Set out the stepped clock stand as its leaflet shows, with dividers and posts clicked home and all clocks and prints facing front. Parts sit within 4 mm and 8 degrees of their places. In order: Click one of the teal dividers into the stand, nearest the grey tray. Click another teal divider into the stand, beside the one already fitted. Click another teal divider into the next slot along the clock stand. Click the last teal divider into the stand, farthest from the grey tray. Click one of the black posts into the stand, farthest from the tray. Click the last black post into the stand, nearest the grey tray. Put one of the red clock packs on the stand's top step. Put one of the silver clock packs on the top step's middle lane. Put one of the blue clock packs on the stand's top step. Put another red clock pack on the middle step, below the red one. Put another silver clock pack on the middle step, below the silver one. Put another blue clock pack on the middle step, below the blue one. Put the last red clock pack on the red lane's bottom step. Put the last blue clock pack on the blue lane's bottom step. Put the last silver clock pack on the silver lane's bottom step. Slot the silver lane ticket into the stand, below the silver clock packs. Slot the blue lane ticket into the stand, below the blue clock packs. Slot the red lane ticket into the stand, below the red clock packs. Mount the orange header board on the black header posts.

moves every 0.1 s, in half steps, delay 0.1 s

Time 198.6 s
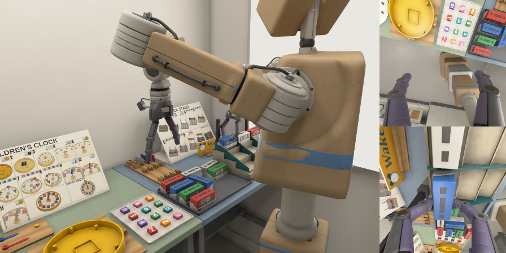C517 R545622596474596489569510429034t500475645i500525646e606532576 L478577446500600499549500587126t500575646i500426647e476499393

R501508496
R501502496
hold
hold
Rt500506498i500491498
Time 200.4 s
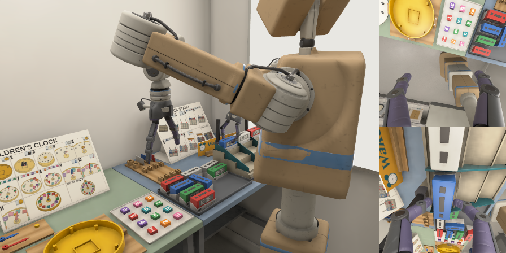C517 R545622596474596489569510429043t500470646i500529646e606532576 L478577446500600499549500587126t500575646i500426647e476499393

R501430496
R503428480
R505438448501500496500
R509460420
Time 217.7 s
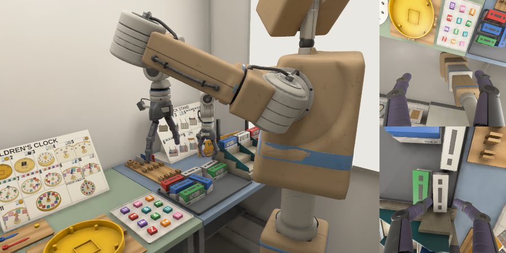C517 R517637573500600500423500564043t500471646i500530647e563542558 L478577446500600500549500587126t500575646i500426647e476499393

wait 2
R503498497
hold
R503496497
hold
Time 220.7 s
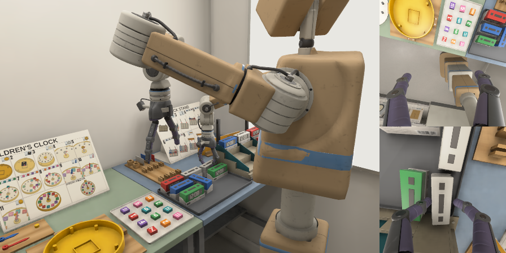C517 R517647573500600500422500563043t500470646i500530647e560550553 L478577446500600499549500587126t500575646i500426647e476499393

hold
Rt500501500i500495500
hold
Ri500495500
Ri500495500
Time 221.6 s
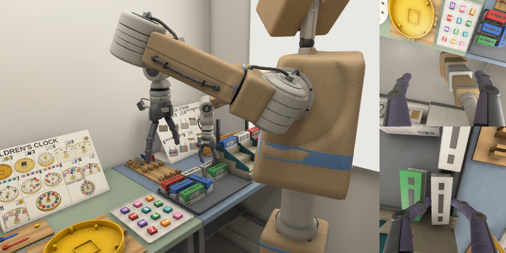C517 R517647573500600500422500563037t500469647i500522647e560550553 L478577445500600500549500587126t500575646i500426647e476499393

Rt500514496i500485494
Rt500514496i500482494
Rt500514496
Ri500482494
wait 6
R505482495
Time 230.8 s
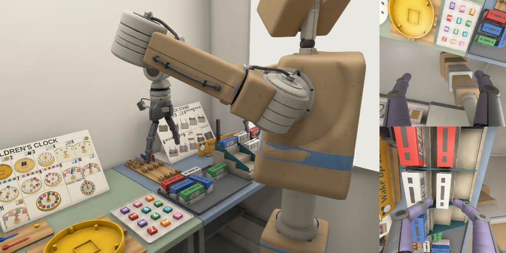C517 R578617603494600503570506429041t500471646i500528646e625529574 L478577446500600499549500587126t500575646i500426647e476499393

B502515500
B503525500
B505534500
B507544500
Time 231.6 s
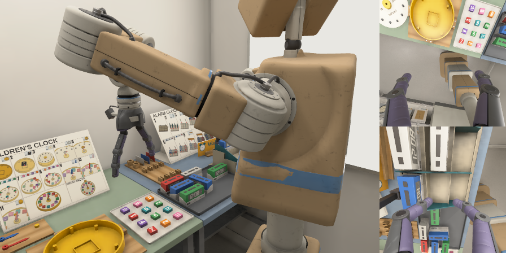C517 R557617576494600503570506429041t500471646i500528646e604529547 L456577418500600499549500587126t500575646i500426647e455499366

B510568499
B510567500
B510563501
B510561500
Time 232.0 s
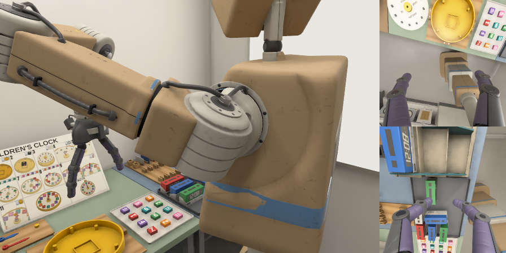C517 R539617553494600503570506429041t500471646i500528646e586529524 L438577395500600500549500587126t500575646i500426647e437499343

B508555500
B507548500
B506540500
B504529500
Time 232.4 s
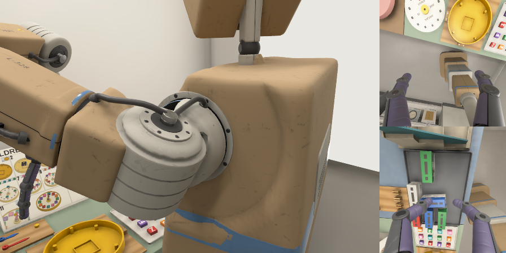C517 R527617538494600503570506429041t500471646i500528646e576529511 L426577380500600500549500587126t500575646i500426647e426499330

B503519500
B502510500
hold
hold
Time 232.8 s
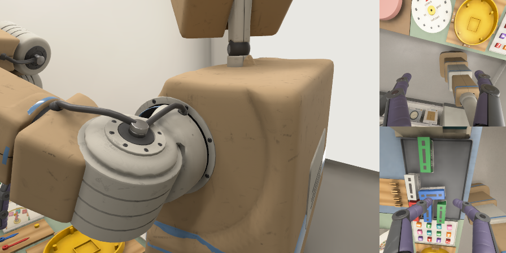C517 R522617532494600503570506428041t500471646i500528646e570529503 L422577375500600500549500587126t500575646i500426647e420499322

hold
hold
hold
hold
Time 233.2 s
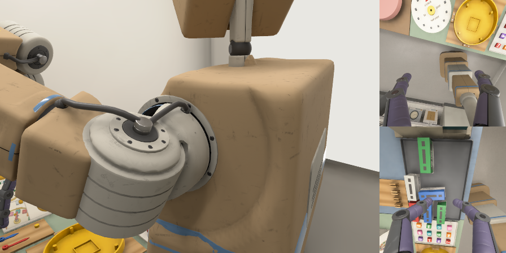C517 R523617532494600503570506428041t500471646i500528646e570529503 L422577375500600499549500587126t500575646i500426647e420499322

hold
hold
R497500495500516500500
R489504493500534500500
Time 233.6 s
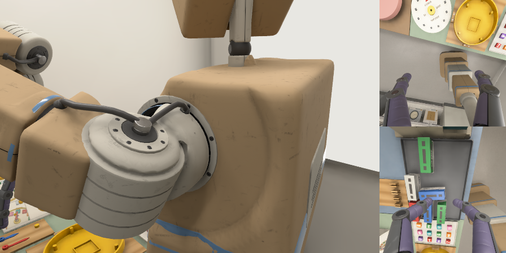C517 R522618532494600503566506425041t500471646i500528646e569529504 L422577375500600499549500587126t500575646i500426647e420499322

R483508494500548500500
R481510493498558499500
R479510493498564499500
R479510493501566498500
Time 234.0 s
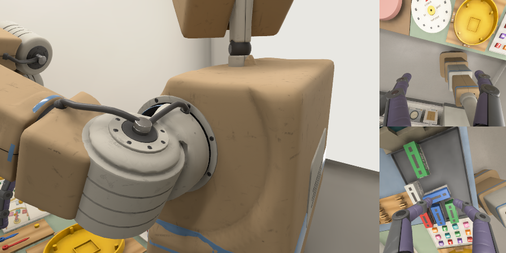C517 R518620532496600504530505405041t500471646i500528646e565530504 L422577375500600500549500587126t500575646i500426647e420499322

R480512491501566498500
R478512490498566499500
R478512490498568499500
R478510490500564500500
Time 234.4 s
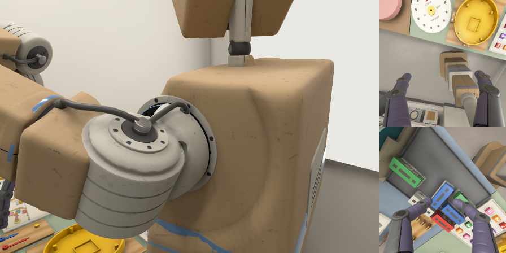C517 R514623530499600504486504401041t500471646i500528646e559531505 L422577375500600499549500587126t500575646i500426647e420499322

R478510490500564500500e463504501
R476510488499566502500
R474510487499566502500
R477512486500566500500
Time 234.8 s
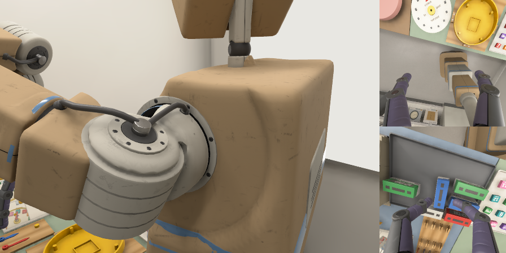C517 R508627528501600504436504423041t500471646i500528646e551533505 L422577375500600499549500587126t500575646i500426647e420499322

R474512487499566502500
R474512487499566502500
R474510487498564501500
R472510487498566501500
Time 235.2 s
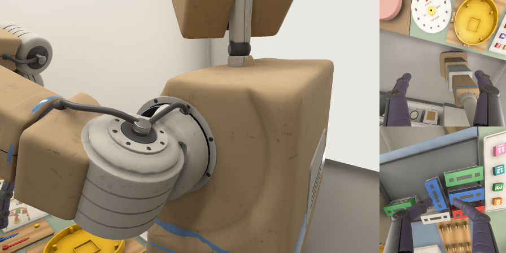C517 R502630526502600502407502463041t500471646i500528646e544537504 L422577375500600499549500587126t500575646i500426647e420499322

R472510487499566502500
R472512487501566502500
R472512489501566502500
R472510489500564500500
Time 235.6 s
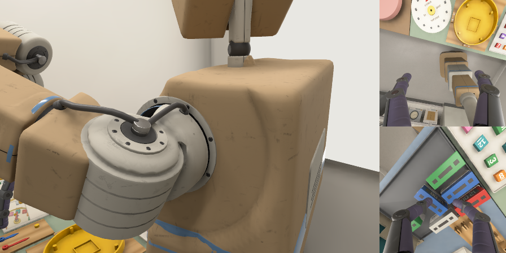C517 R496633524502600501400502506041t500471646i500528646e540540503 L422577375500600499549500587126t500575646i500426647e420499322

R470510488499566502500
R472512489501564502500
R474510489501558502500e466508489
R478506490501548502500e470508490
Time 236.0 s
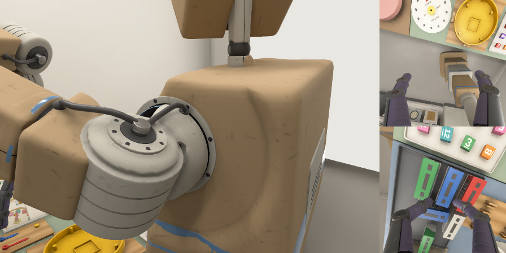C517 R490637523501600500414501552041t500471646i500528646e533544501 L422577375500600499549500587126t500575646i500426647e420499322

R484504492502538501500
R489502493500526500500
R495498495499514502500
hold
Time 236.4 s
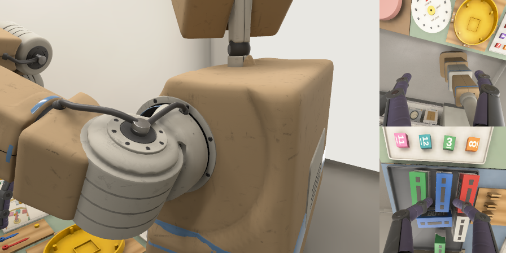C517 R486638522501600500430501572041t500471646i500528646e529546499 L422577375500600499549500587126t500575646i500426647e420499322

hold
hold
hold
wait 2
R500510494t500498500i500502500
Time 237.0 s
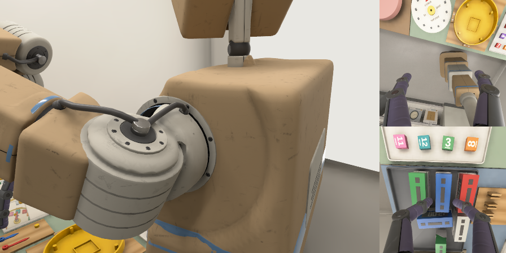C517 R486638522500600500431500572041t500471646i500528646e529546499 L422577375500600499549500587126t500575646i500426647e420499322

R498522493
R498522493
R502520494
R503516497
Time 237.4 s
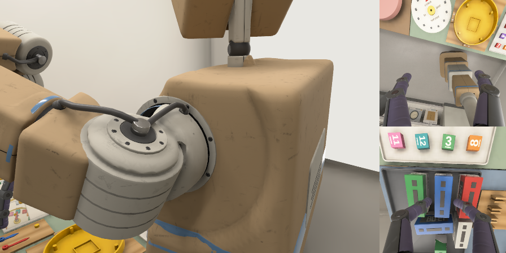C517 R485643521500600499431501572045t500469646i500530646e527548498 L422577375500600499549500587126t500575646i500426647e420499322

R501514496502500501500
R501516496
R501514496
R503506497
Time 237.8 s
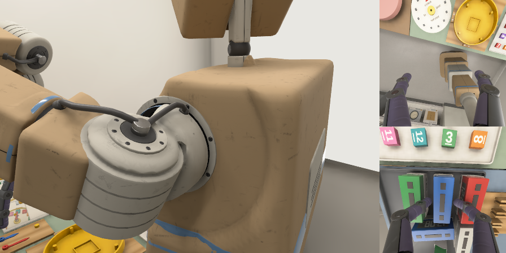C517 R485647521500600500431500572043t500469646i500529646e526551497 L422577375500600500549500587126t500575646i500426647e420499322

hold
Ri500504501
hold
Rt500505500i500498501
Ri500497501
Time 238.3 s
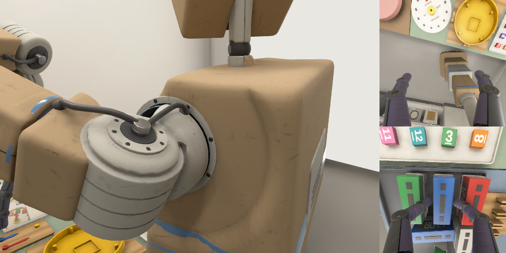C517 R485648521500600501431499572042t500469646i500528646e526551496 L422577375500600500549500587126t500575646i500426647e420499323

R503498497t500505500i500496501
Rt500501500i500499500
Rt500506498i500493498
Rt500510497i500486496
Rt500513496i500482494
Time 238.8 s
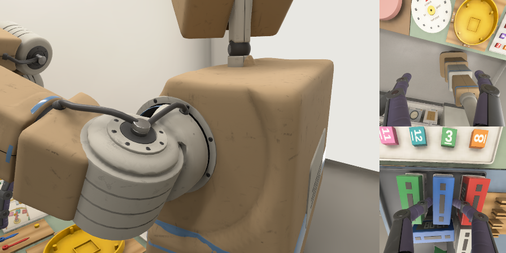C517 R485648521500600500431499572035t500473646i500525646e526551496 L422577375500600499549500587126t500575646i500426647e420499323

hold
Rt500513496i500482494
hold
hold
R502484494
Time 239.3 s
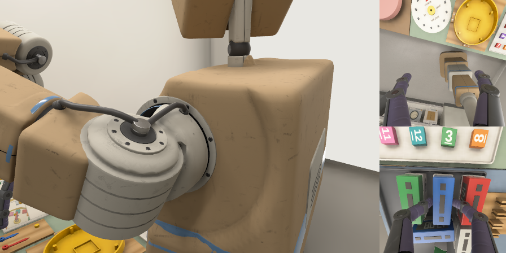C517 R485648521500600500431499572034t500474646i500524646e526551496 L422577375500600499549500587126t500575646i500426647e420499322

R501468496
R503452497
R503440495
R509422496
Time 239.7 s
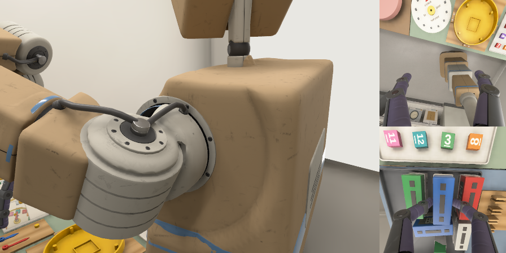C517 R486641522500600500431500572034t500474646i500524646e529547499 L422577375500600499549500587126t500575646i500426647e420499322

R515410500500494500500e516444519
R520430501499472498500e512440511
R525458500499450498500e506450510
R529474501499440498500e511464505
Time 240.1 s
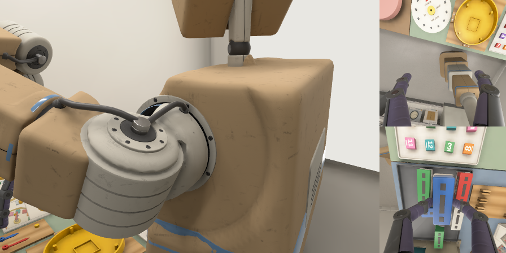C517 R488627522500600501424500565034t500474646i500524646e534538502 L422577375500600499549500587126t500575646i500426647e420499322

R532482504499438498500
R536486505499438496500
R536486505499440496500
R535484507499440498500
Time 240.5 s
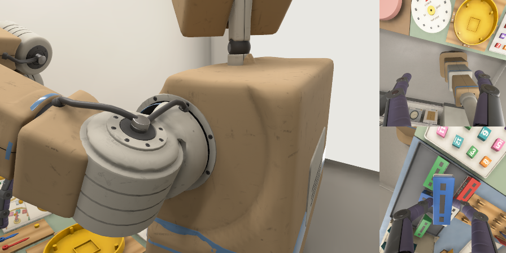C517 R495623524502600500402502519034t500474646i500524646e540531504 L422577375500600499549500587126t500575646i500426647e420499322

R533484507501438498500
R533484507501438498500
R535486509501438498500
R533484509501438498500
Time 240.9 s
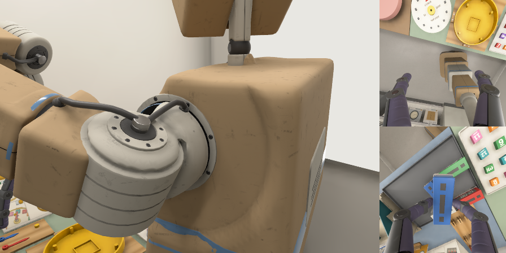C517 R502621526503600501402503479034t500474646i500524646e545529505 L422577375500600499549500587126t500575646i500426647e420499322

R532484511503438497500
R530484510502438499500
R530486510501438498500e522486502
R530486510501438498500e521484499
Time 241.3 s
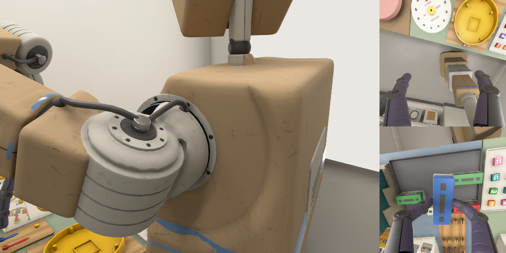C517 R509618529503600504426505433034t500474646i500524646e552526505 L422577375500600499549500587126t500575646i500426647e420499322

R529484510502438499500e521492499
R527484509502438499500e523502500
R525484508502440499500e521500499
R523488508502448499500e519498499
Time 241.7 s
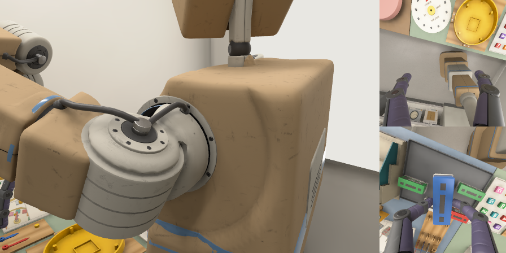C517 R514616532502600506460506409034t500474646i500524646e558526505 L422576375500600500549500587126t500575646i500426647e420499322

R519488507502456501500e517496498
R515490506502464501500
R510492503502476499500
R506494500501488498500
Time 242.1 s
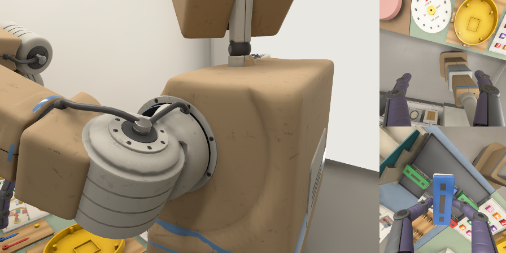C517 R518614534499600507493507401034t500474646i500524646e563525504 L422577375500600499549500587126t500575646i500426647e420499322

R503494497500496500500
hold
hold
hold
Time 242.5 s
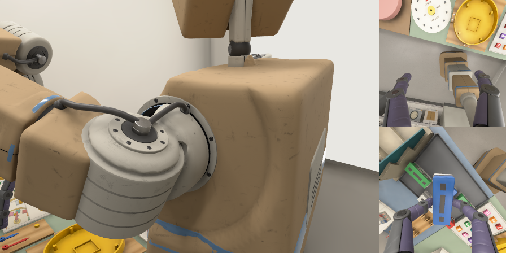C517 R519614535499600508498508400034t500474646i500524646e563525504 L422577375500600499549500587126t500575646i500426647e420499322

B498495500
B495487500
B491478500
B488471500
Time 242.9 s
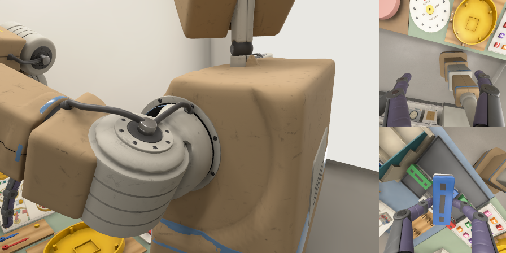C517 R523613538500600508498508400034t500474646i500524646e568525508 L426577378500600500549500587126t500575646i500426647e425499326

B485464501
B483458501
B482454500
B481452500
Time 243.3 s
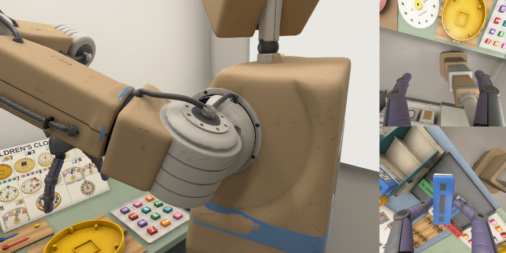C517 R536613548499600508498508400034t500474646i500524646e578525516 L439577388500600500549500587126t500575646i500426647e435499334

B481454500
B482455500
B484458501
B486466500
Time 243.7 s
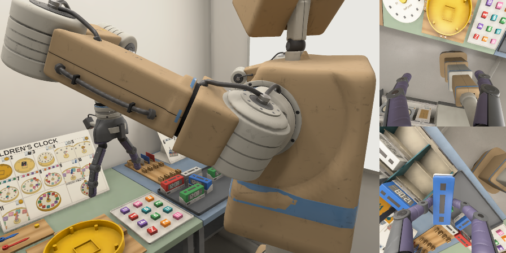C517 R553614562499600508499508400034t500474646i500524646e595525530 L456577402500600499549501587126t500575646i500426647e452499348

B489473500
B492481500
B496491500
hold
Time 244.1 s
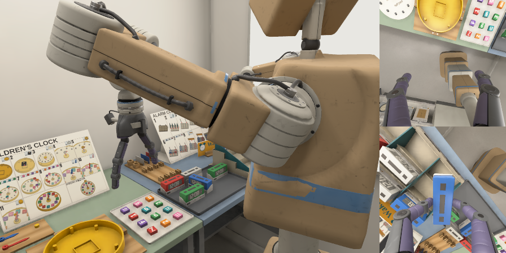C517 R562614569499600507499507400034t500474646i500524646e605525539 L465577409500600499549501587126t500575646i500426647e463500355

hold
hold
hold
R502494509500484500500
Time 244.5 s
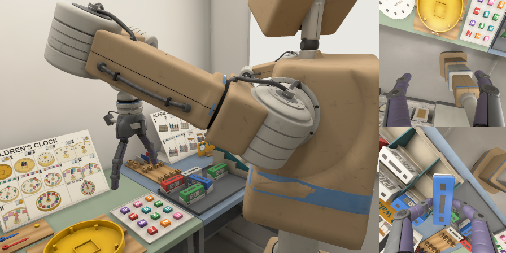C517 R561614568499600508499508400034t500474646i500524646e606525539 L465577409500600500549500587126t500575646i500426647e463499356

R497490520502466501500 L503498497
R492486529502452501500
R491486535502442501500
R490484537504438501500
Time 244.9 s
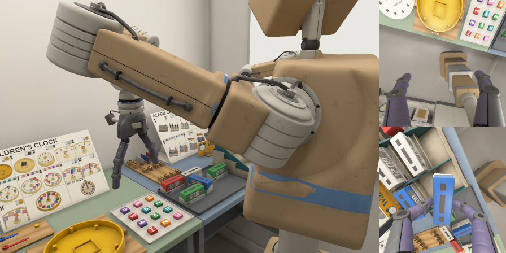C517 R560612575496600507532508406034t500474646i500524646e602524539 L465577409500600500549500587126t500575646i500426647e463499356

R493486535504438501500
R494494530501444502500
R494504521501456502500
R497518512502474501500e477520502
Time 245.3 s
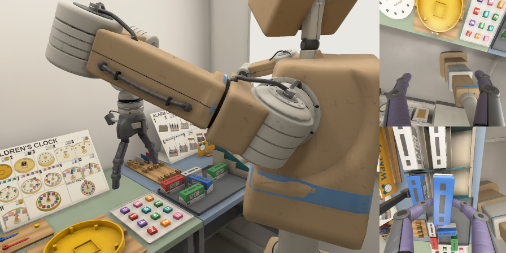C517 R558612582492600506567509426034t500474646i500524646e597524539 L465577409500600499549500587126t500575646i500426647e463499356

R500526500e485526502
R501518496
hold
hold
